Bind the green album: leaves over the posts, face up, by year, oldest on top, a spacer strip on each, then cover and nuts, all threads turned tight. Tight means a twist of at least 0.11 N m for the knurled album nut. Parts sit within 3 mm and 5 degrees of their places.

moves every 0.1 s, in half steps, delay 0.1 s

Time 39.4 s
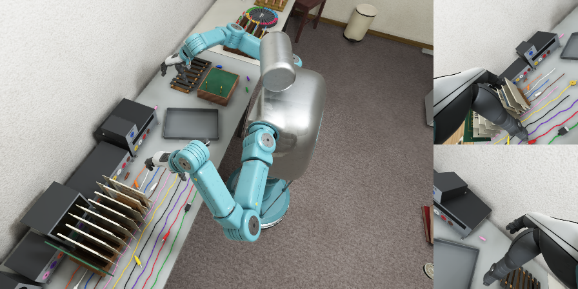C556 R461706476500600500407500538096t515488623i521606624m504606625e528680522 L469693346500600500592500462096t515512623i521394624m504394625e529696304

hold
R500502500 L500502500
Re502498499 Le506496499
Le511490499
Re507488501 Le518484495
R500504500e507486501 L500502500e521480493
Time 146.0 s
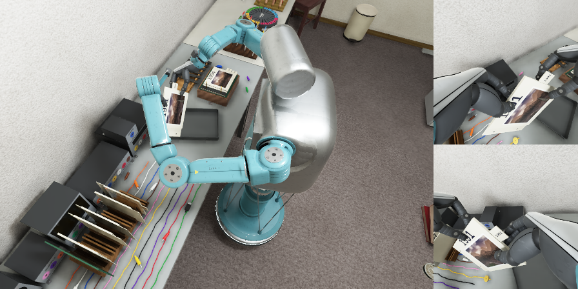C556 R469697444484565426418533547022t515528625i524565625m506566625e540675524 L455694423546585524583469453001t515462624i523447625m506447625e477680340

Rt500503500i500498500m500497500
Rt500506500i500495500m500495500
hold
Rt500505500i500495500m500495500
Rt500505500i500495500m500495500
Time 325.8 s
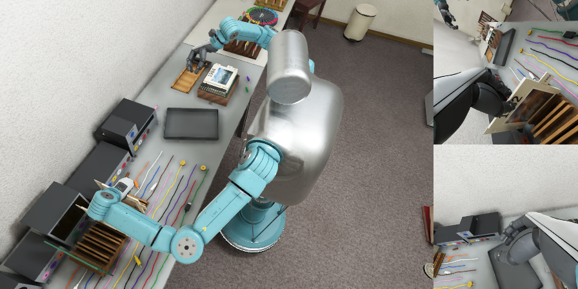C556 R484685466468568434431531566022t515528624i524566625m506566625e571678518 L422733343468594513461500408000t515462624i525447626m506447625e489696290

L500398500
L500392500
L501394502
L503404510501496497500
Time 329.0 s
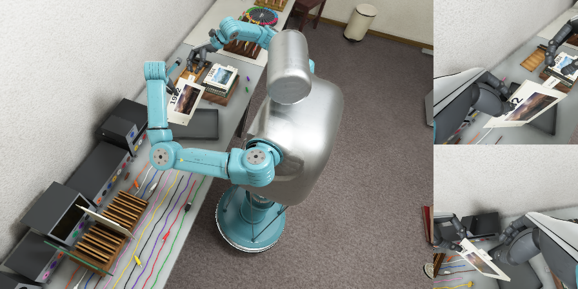C556 R484685466468568434431531565022t515528624i524566625m506566625e571678518 L465693440551585513569469434000t515463624i525449625m506446625e468685357

hold
R502500499
R508504493503506501500
R515508485504510500500
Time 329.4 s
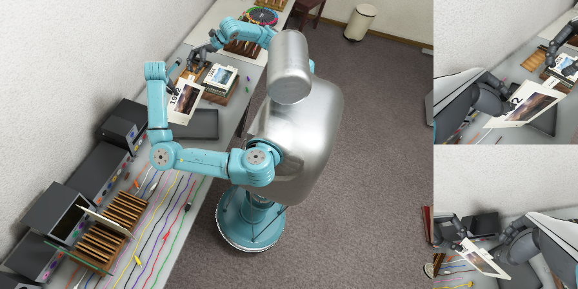C556 R485685466468568434431531565022t515528624i524566625m506566625e571678518 L465693440551585513569469435000t515463624i524449625m506446625e468685357

R521514475507514501500
R521522471507516501500
R509526470505512502500
R496528472503506501500
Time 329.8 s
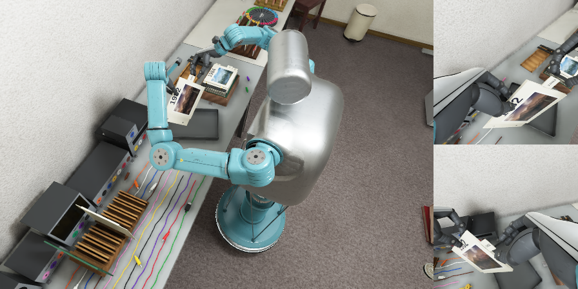C556 R488688462462571441438527573022t515528624i524566625m506566625e570679518 L465693440551585513569469435000t515463624i524449625m506446625e468685357

R488528474
R488526477
R489520483
R493514490
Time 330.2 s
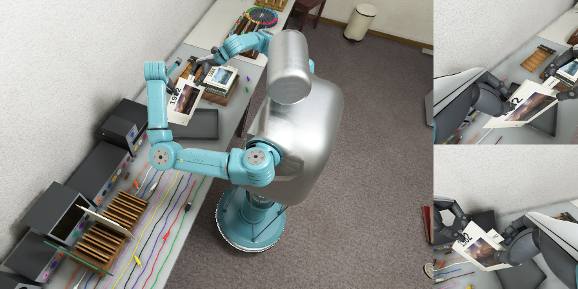C556 R486694456460571443440526575022t515528624i524566625m506566625e565682516 L465693440551585513569469435000t515463624i524449625m506446625e468685357

R497508495
hold
hold
Rt500503500i500498500m500498500
Rt500505500i500496500m500496500
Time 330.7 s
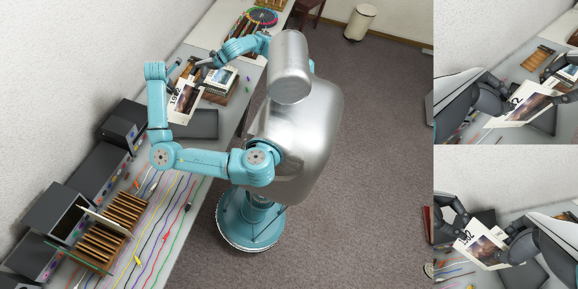C556 R485696455460571443440526575022t515528624i524566625m506566625e564683515 L465693440551585513569469435000t515463624i524449625m506446625e468685357

Rt500505500
Rt500505500i500496500m500496500
Rt500505500i500496500m500496500
Rt500504500i500496500m500496500
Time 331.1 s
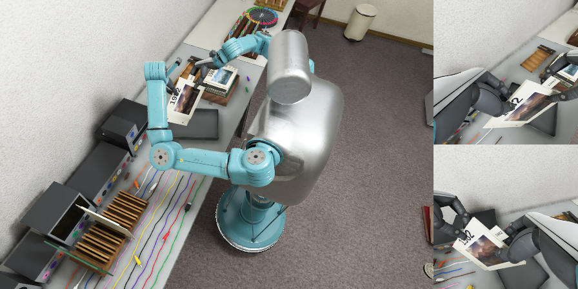C556 R485696455460571443440526575012t515534624i524561625m506561625e564683515 L465693440551585513569469435000t515463624i524449625m506446625e468685357

Rt500505500i500496500m500496500
Rt500505500i500496500m500496500
Rt500505500i500496500m501496500 Lt505483494i496512495m500506497
Rt500500499i500495500m501500500
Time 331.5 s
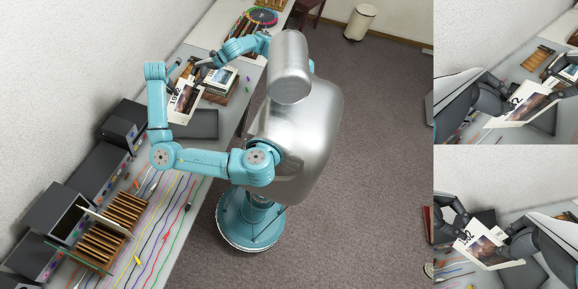C556 R485696455460571443440526575003t515538625i524557625m506557625e564683515 L465693440551585513569469435000t515463624i524449625m506446625e468685357

Rt500505498i500499499m500499499
Rt501512496i499496498m499496498
Rt502519493i498494497m499493497
Ri498493497
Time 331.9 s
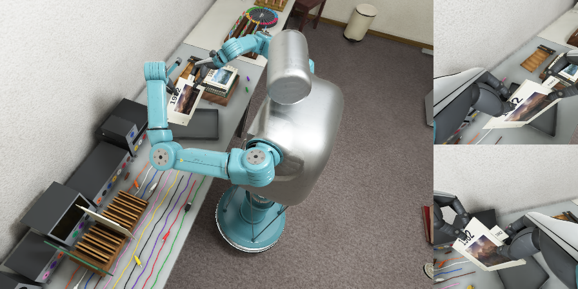C556 R485696455460571443440526575001t515540624i524556625m506556625e564683515 L465693440551585513569469435000t515463624i523449626m506446625e468685357

Ri498492497m500492496
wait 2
Lt503491498i499506498m500503499
Lt501500500i500501500m500501500
Lt500501500i500499500m500499500
Lt500501500i500498500m500498500
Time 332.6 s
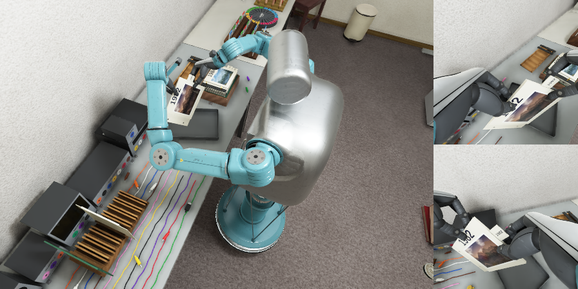C556 R485696455460572443440526575000t515541624i524556625m507556625e564683515 L465693440551585513569469435002t515464625i524448626m506446625e468685357

Lt500501499i500498499m500497499
Lt500502500i500496500m500497500
Lt500508500i499489500m500492500
Lt500506500i500490500
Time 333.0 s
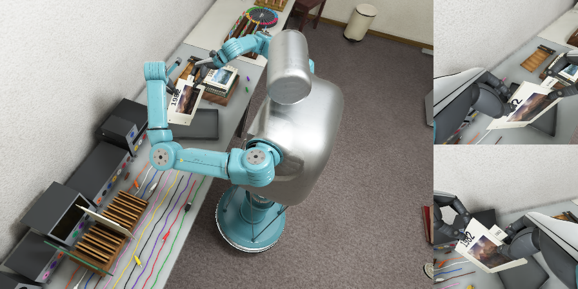C556 R485696455460572443440526575000t515541624i524556625m507556625e564683515 L465693440551585514569469435007t515466624i524445626m506442625e468685357

hold
hold
Lt501500500
hold
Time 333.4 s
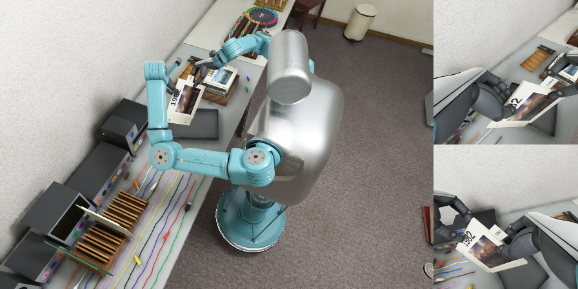C556 R485696455460572443440526575000t515541624i524556625m507556625e564683515 L465693440551585513569469435020t515471624i524436625m506436625e468685357

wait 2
L497494499
L492484498
R502502504497502499500 L484472495
R504506512494502497500 L478464494
R510512522489504492500 L482468492499502503500t500498500i500501500
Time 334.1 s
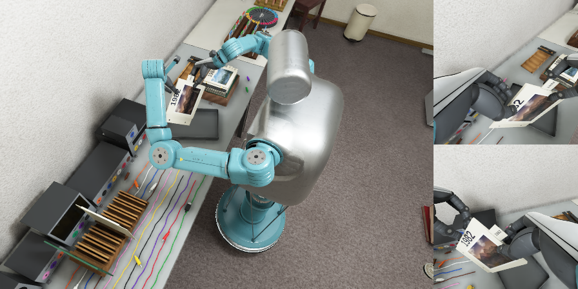C556 R485696455460571442440527575000t515541624i524556625m507556625e564683515 L463690439551585514569469435020t515471625i524436625m506436625e467683358

R515518533483506489500 L490484490500504504500t500492498i500503499m500503499
R519526544477508487500 L493498483503510510500t500498500i500501500m500501500
R522530554473508483500 L493506474506516515500t500493498i500503499m500503499
R525534559469510480500 L494508467507520521500t500502501i500501501m500501501
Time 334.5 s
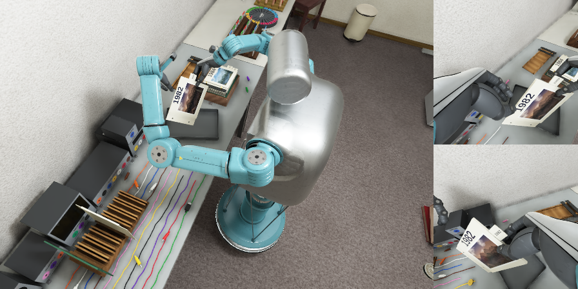C556 R488700461462567436446540574000t516541624i524556625m507556625e572685518 L460686437548587512568472432014t515466624i524438625m506438625e466680356

R526536561467510481500 L492510459506524524500t500498500i500501500m500501500
R527536558467510481500 L491512455507528526500t500503501m500500501
R527534558469510480500e556492506 L490512453510528527500
R527536558469510480500e548490504 L490510453510528527500
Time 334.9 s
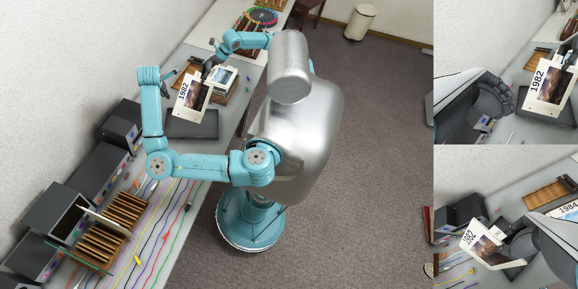C556 R494707473466555424458563565000t516541624i524556625m507556624e586686520 L458689429534593510558487420012t515466624i524439625m506438625e466684347

R527536558469510480500 L490510453508528527500
R527536558469510480500 L491512455508528527500
R527536558469510480500 L490512453507528526500
R527536558469510480500 L492512452507528526500
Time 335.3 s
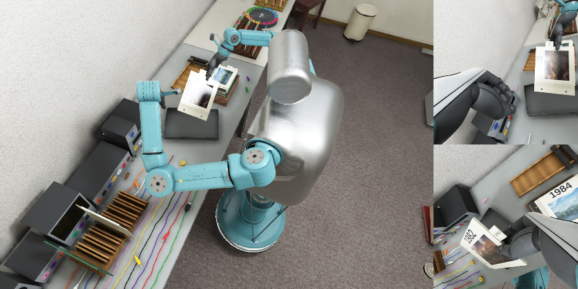C556 R500714486467541415473582550000t516541624i524556625m507556624e595684520 L455691419516598512542504409014t515468624i524438625m506438626e467689334

R529536557469510480500 L492512452510528527500
R529536557469510480500 L490512453510528527500
R528538555469510480500 L489512451507528526500
R526536552472510481500t501516494m499494497 L489512451507528526500
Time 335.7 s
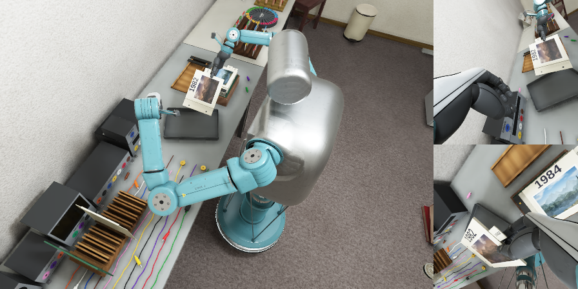C556 R506721498465525410489594531000t516540624i524556625m507556624e598686520 L453694409499599517520517403014t515468624i524438625m506438626e470693321

R523530547475508484500 L490514453508528527500
R517522536480506488500 L490514453510528527500
R512516523486504491500 L489514451510528527500
R508510514493502495500 L489514451508528527500
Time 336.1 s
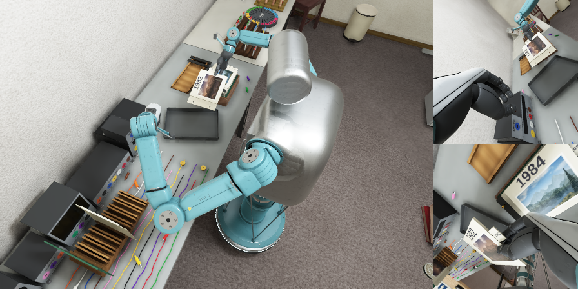C556 R511727508462512408501599512001t516540624i523556625m507555624e596689519 L450696399484596525496524403014t515468624i524438625m506438626e476696309

R503504505 L489514451508528527500
L489514451508528527500e533498448
L489514451508526527500
L489514451508528527500
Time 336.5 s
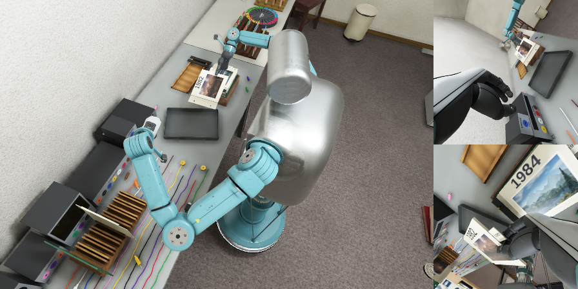C556 R512728510461510408503600509001t515540624i523556625m507555624e595690519 L447699389471589535471527408014t515468624i524438625m506438626e483696297

L489514451508528527500
L488514452507526526500
L490512456507524526500
L491512462507522521500
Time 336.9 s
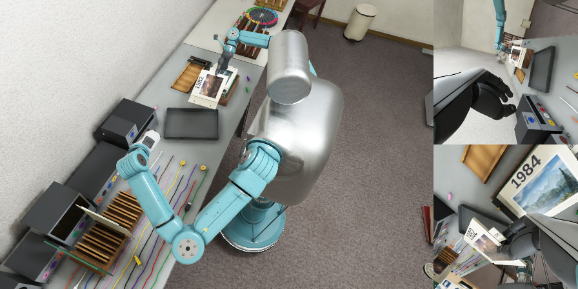C556 R512728509461510408503600509001t515540624i523556625m507555624e595690519 L445701379463580547448525418014t515468624i524438625m506438626e490697290

L494510472504516516500
L496506484503510510500
hold
L499500498
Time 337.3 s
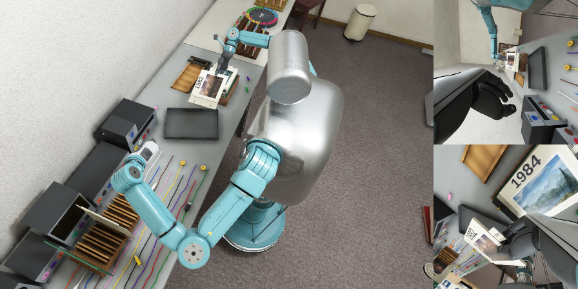C556 R511728509461510408503600509001t515540624i523556625m507555624e595690519 L443703373460573556436521426014t515468624i524438625m506438626e493699288

L500500500
hold
B501497499
Rt500516494m499495499 B501487499
B502472500
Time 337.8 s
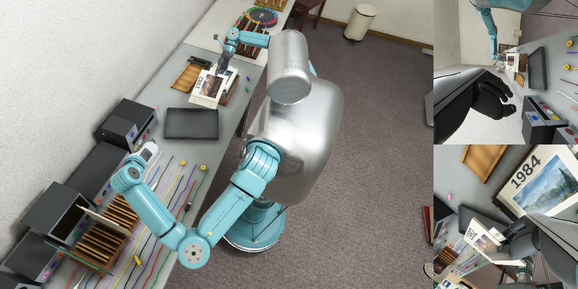C556 R512728510461510408503599509001t515540624i523556625m507555624e595690519 L443703373460572556436521426014t515468624i524438625m506438626e493699288

B503458500
B503448499
B503443499
B503443499
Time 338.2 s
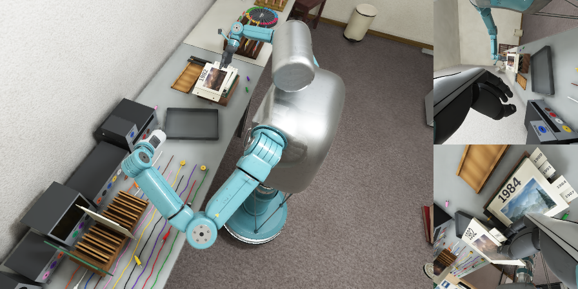C556 R518728526461510408504600509001t515540624i523556625m506556625e602690535 L449703389460573556436521426014t515468624i524438625m506438626e499699304

B503447499
B503455500
B503466500
B502480500
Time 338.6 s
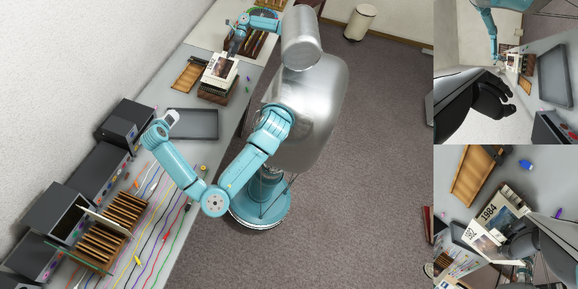C556 R528729548461510408503600509001t515540624i523556625m506556625e612690557 L459703412460573556435521426014t515468624i524438625m506438626e508699326

hold
hold
hold
hold
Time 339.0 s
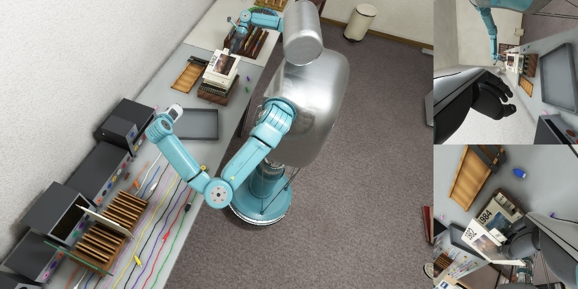C556 R530728552461510408503600509001t515540624i523556625m506556625e613690561 L461703416460573556435521426014t515468624i524438625m506438626e510699331

hold
hold
hold
R498508501498500501500
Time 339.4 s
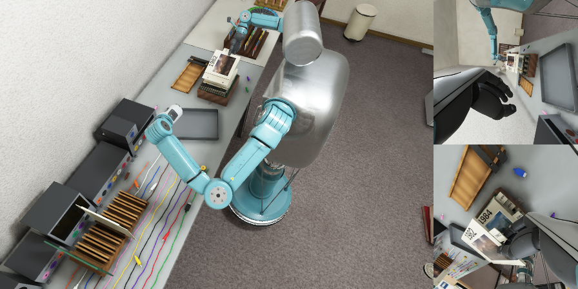C556 R530728552461510408503600509001t515540624i523556625m506556625e613690561 L461703416460573556435521427014t515468624i524438625m506438626e510699330

R496518502496498502500
R492526502496498505500
R492528502496498505500
R492526502497498504500
